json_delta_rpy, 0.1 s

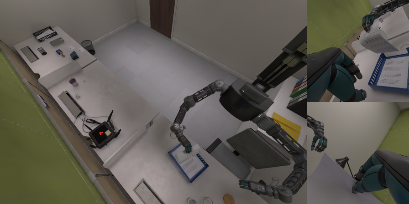R 684 25 1110, 13 75 -65, 12 64 76, 0, tips 14 42 126, 22 51 126, 3 51 127, -13 47 122. L 522 433 1105, 22 -26 -94, -61 72 -34, 24, tips 15 -27 124, 21 -66 126, 4 -66 125, -12 -67 121. Base. Camera 1024 -15 2253, -29 -40 -87, -80 60 -1

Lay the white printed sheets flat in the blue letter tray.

{"left": {"grip": 0.26}, "base": {"forward": 0.0, "left": 0.0, "turn_left": 2.9}}
